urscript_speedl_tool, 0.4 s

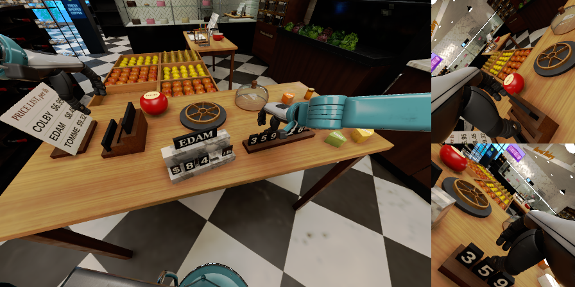R 176 341 402, -8 96 26, -30 -28 91, 21, tips 15 29 124, 21 65 125, 4 65 125. L -314 192 333, -2 98 20, -8 20 -98, 54, tips 15 -12 124, 21 -81 126, 4 -82 125. Base. Camera 446, 0 73 68, 100 0 0

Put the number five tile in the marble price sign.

speedl(in_tool([-0.018, 0.000, 0.009, 0.00, 0.00, 0.00]), a=5) # right
rq_move(199) # right
set_thumb([0.000, 0.000, 0.000]) # right
set_index([0.000, 0.000, 0.000]) # right
set_middle([0.000, 0.000, 0.000]) # right
speedl(in_tool([0.000, 0.000, 0.000, 0.00, 0.00, 0.00]), a=5) # left
rq_move(111) # left
set_thumb([0.000, 0.000, 0.000]) # left
set_index([0.000, 0.000, 0.000]) # left
set_middle([0.000, 0.000, 0.000]) # left
set_base([0.000, 0.000, 0.000])
